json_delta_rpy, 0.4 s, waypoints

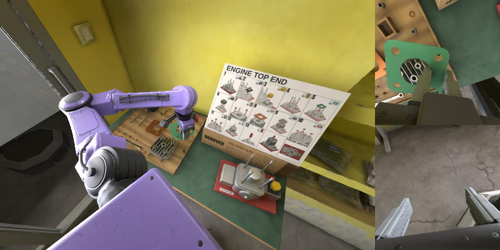R -101 -287 486, -82 0 -57, 0 100 0, 94. L 344 342 982, 0 1 -100, -30 -95 -1, 25. Base. Head 48 50. Camera 102 57 1489, 43 47 -77, 74 -68 0

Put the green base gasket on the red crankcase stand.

{"right": {"position": {"x": -0.1, "y": -0.2, "z": -0.2}}, "left": {"position": {"x": 44.3, "y": -161.7, "z": 50.3}, "rotation": {"roll": -0.4, "pitch": -0.1, "yaw": 24.8}, "grip": 0.22}, "base": {"forward": 0.0, "left": -0.1, "turn_left": 0.0}}
